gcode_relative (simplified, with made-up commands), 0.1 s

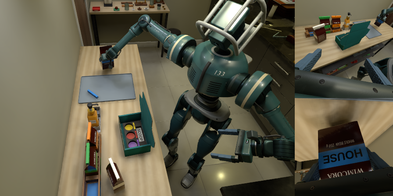R 182 -796 119, -19 -71 -68, 96 -29 4, 95. L 356 242 351, 29 -81 -51, -94 -34 0, 110. Base. Camera 850 321 997, -50 -49 -72, -73 68 5

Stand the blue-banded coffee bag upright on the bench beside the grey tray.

T1 G91 G1 X0.4 Y0.5 Z-0.1 A0.2 B0.8 C-0.2 S91.2
